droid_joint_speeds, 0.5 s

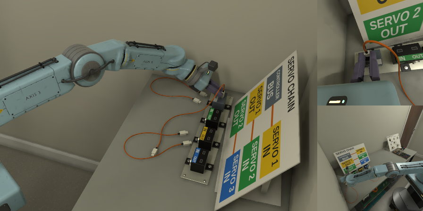R joints 2 81 -10 36 -76 54 -95, 848 -207 68, 41 -76 -50, -88 -47 0, 12. Torso joints 541. Camera 97 -732 855, 49 54 -69, 74 -68 -1

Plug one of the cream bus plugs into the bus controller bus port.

[0.00, 0.00, -0.01, 0.01, 0.00, -0.01, 0.02, 1.00, 0.000]
